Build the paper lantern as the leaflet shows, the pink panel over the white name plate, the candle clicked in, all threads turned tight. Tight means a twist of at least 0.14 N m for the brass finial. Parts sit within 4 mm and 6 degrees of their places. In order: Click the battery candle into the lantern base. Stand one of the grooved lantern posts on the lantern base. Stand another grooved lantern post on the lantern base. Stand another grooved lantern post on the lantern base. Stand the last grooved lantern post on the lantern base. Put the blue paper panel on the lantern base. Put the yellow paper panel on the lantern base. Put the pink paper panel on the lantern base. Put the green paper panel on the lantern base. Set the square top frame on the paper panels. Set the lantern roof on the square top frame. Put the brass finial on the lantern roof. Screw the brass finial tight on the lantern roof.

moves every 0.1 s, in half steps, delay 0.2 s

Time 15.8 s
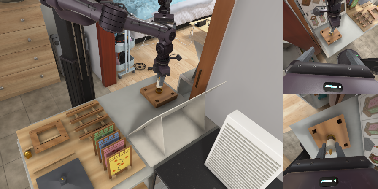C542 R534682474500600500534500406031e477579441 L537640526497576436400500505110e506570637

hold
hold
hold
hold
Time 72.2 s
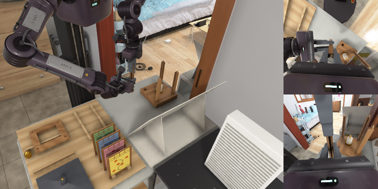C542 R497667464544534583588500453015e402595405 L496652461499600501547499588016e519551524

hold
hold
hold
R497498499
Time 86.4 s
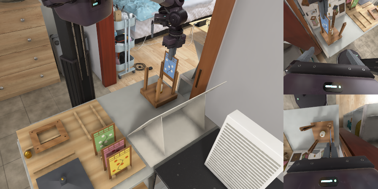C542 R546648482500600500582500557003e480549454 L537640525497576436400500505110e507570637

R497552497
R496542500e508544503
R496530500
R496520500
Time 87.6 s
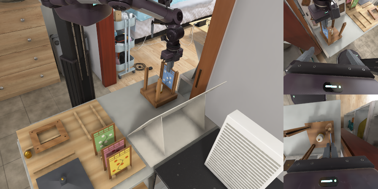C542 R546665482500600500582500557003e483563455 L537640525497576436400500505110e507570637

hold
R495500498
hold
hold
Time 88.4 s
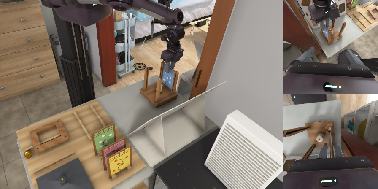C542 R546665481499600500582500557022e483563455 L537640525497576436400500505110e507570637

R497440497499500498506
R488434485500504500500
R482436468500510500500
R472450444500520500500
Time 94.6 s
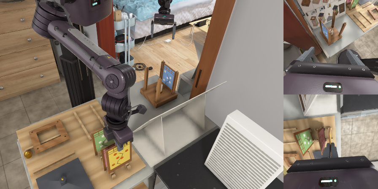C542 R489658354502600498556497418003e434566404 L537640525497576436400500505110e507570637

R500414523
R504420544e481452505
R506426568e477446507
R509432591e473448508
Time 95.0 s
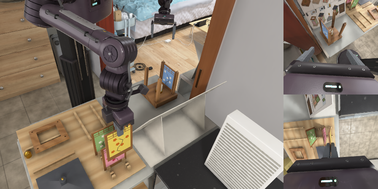C542 R489638357502600498556497417003e430557404 L537640525497577436400500505110e507570637

R514440604e483446513
R520446610503500501500e496446519
R528456613e512452521
R537464614e526456524
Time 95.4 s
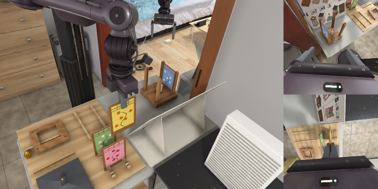C542 R491625372502600497556497417003e423545405 L537640525497576436400500505110e507570637

R546472615e540462526
R552478615503498501500e551462534
R554480614e559468538
R554480614e560478535
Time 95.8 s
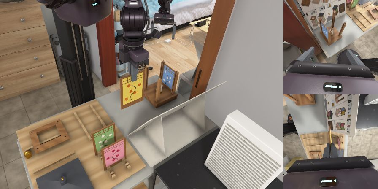C542 R500615399501600498556498417003e426535410 L537640525497576436400500505110e507570637

R556484614e564474544
R557488611e569474553
R559492606502500499500e574490553
R566502601e581504555
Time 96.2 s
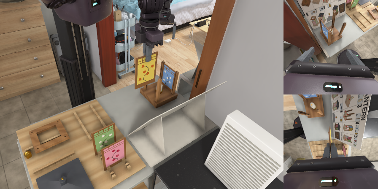C542 R513611425501600499557499418003e438528419 L537640525497576436400500505110e507570637

R572514595e585514562
R574524588502498499500e586522568
R566532573
R554536559502500499500
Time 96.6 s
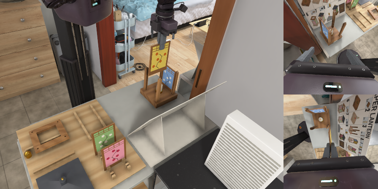C542 R528611448500600499557499418003e455527432 L537640525497576436400500505110e507570637

R536536538
R519534521
R505526509
R498518501
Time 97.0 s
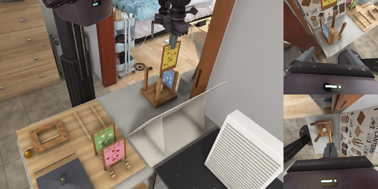C542 R540618461499600500557501418003e469534443 L537640526497576436400500505110e507571637

R497508499
hold
hold
hold
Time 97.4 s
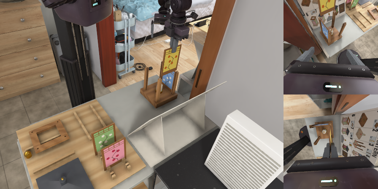C542 R542624462500600500557500418003e471537444 L537640525497576436400500505110e507571637

hold
hold
R494500496
R493500494
hold
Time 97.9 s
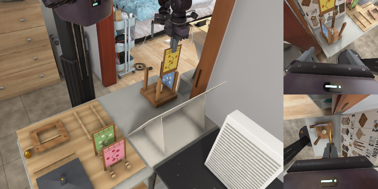C542 R543624462500600500557500418003e471537444 L537640525497576436400500505110e507571637

hold
hold
hold
R496498500
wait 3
R496502500
R496504501
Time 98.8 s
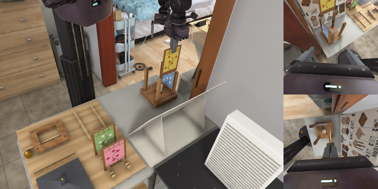C542 R542624462500600500557500418003e470537443 L537640525497576436400500505110e507571637

R498508501
R498508501
R496510501
R496510501
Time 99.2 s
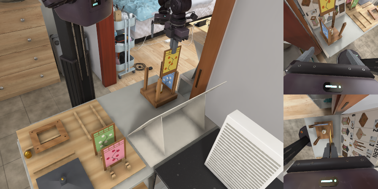C542 R543626462500600500557500418003e471537443 L537640525497576436400500505110e507571637

R496510500
R497508499
R497508499
R496510500
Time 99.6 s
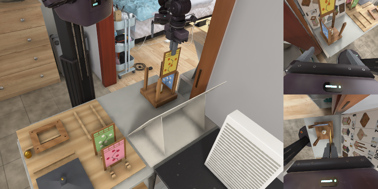C542 R543628462500600500557500418003e471539443 L537640525497576436400500505110e507571637

R496510500
R496508500
R496506500
hold
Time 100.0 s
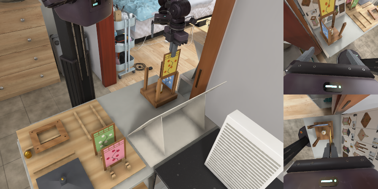C542 R543630462500600500557500418003e472540443 L537640525497576436400500505110e507571637

hold
hold
R497508499
R497520499
R495536498
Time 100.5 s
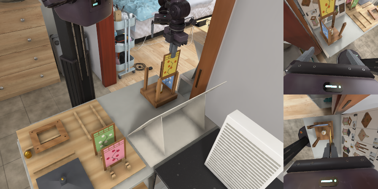C542 R543631462500600500557500418003e472541443 L537640525497576436400500505110e507571637

R495550498e511524502
R496560500
R496564501
R496566500
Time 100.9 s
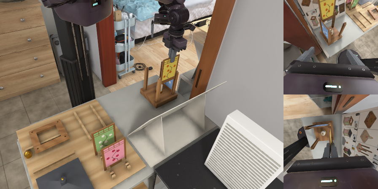C542 R543639462500600500557500418003e473544442 L537640525497576436400500505110e507571637

R496564500
R496558500
R496552500
R496542500
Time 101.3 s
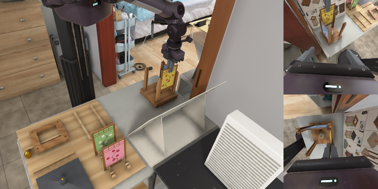C542 R543654462500600500557500418003e476553442 L537640525497576436400500505110e507571637

R496532500
R497520499
R496510500
R496504500
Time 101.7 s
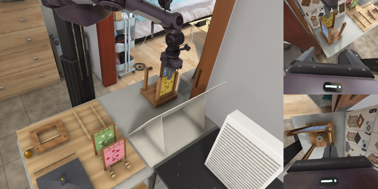C542 R543664462500600500557500418003e478559443 L537640525497576436400500505110e507571637

hold
hold
R496500500500500500519
hold
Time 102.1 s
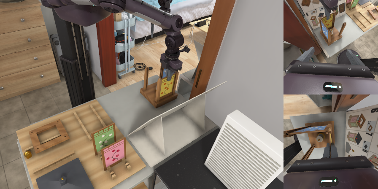C542 R543665462500600500557500418003e478560443 L537640525497576436400500505110e507571637

hold
hold
hold
hold
hold
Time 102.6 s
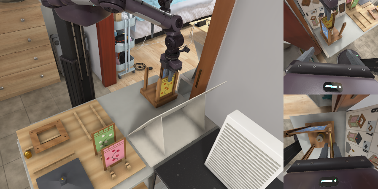C542 R542666462500600500557500418022e478561443 L537640525497576436400500505110e507571637

hold
R497488499e504492509
R497476497
R493458492
R487446482500500500506
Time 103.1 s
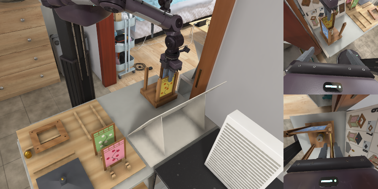C542 R542665462500600500557500418022e478559443 L537640525497576436400500505110e507570637

R476438464
R462438446
R450442425500500500500e451454450
R443450410e443460447
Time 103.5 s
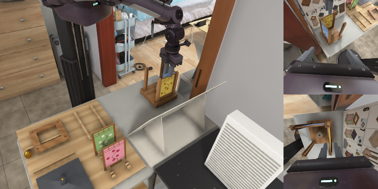C542 R540654458500600500557500418022e474552438 L537640525497576436400500505110e507570637

R437460402500500500500e435484437
R436472398
R435482396
R434490394498500501500e433510448
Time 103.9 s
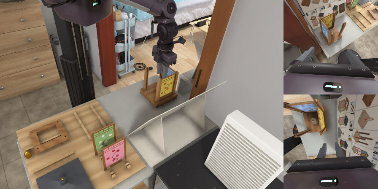C542 R528643439501600500557500418028e460544424 L537640525497576436400500505110e507570637

R433496395e434514455
R432500393e437510464
R434498394
R434500394497502499500e443516473
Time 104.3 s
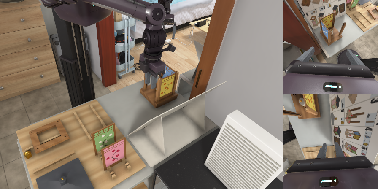C542 R514640416501600499557499418028e443545412 L537640525497576436400500505110e507571637

R433510395e446522476
R433518397e459524481
R437526400e466534483
R441536405
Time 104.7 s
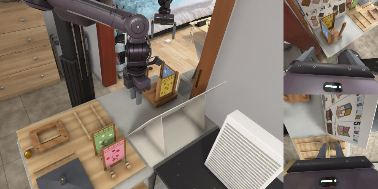C542 R500641392501600499557498418028e429548406 L537640525497576436400500505110e507570637

R446544414497500499500e485538489
R456546429e490540491
R466544449e500540494
R477536468
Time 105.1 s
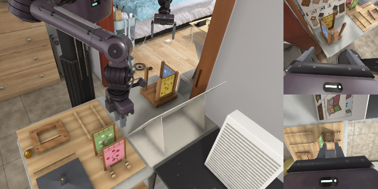C542 R487649371501600499557498418028e422555402 L537640525497576436400500505110e507570637

R488526485
R497516499
R499506503
R499500503
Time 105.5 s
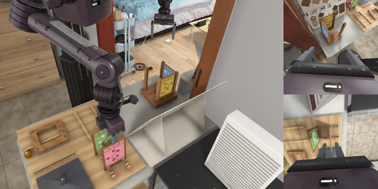C542 R482658362502600498557498418028e422562401 L537640525497577436400500505110e507570637

hold
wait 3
R499498503
R502498506
hold
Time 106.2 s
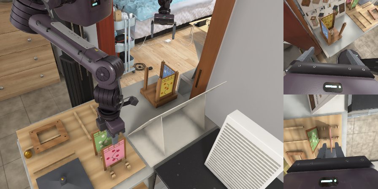C542 R482659362502600498557497418028e422562401 L537640525497577436400500505110e507570637

R500498504
hold
hold
R499506503
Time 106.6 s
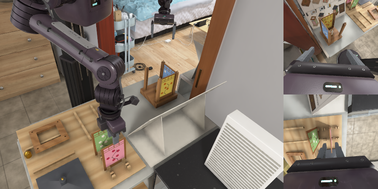C542 R483659363502600498557497418028e422562401 L537640525497576436400500505110e507570637

R499514503
R499526503e508524499
R499534503
R496540501
